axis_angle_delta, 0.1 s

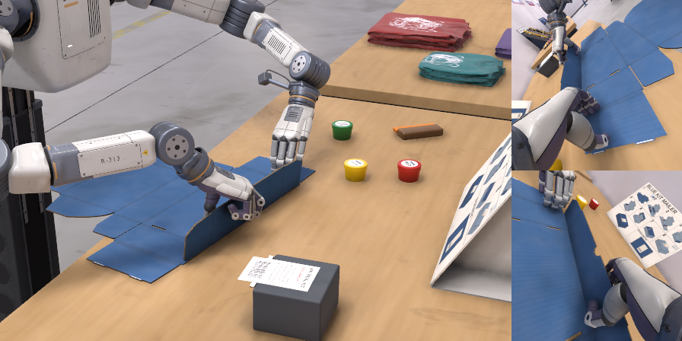R 540 -153 824, 5 4 -100, 78 62 7, 28, tips 16 17 107, 16 76 108, 6 44 75, -10 40 67, -21 39 60. L 522 154 818, 0 -2 -100, 0 100 -2, 52, tips 16 -13 124, 21 -80 126, 4 -80 126, -12 -81 122, -28 -83 109. Base. Camera 1137 -1440 1571, -36 84 -41, 92 39 0

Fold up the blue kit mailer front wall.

right position: 0.1 0.0 -0.1; gripper: 2.7; thumb: 0.0 0.0 -0.1; index: 0.0 0.0 0.0; middle: 0.0 0.0 0.0; ring: 0.0 0.0 0.0; little: 0.0 0.0 0.0
left position: 0.0 0.1 -1.7; rotation: 0.39 0.87 -0.30 0.2; thumb: -0.1 0.0 0.1; middle: 0.0 0.0 0.0; ring: 0.0 0.0 0.0; little: 0.0 0.0 0.0
base: 0.0 0.0 0.0
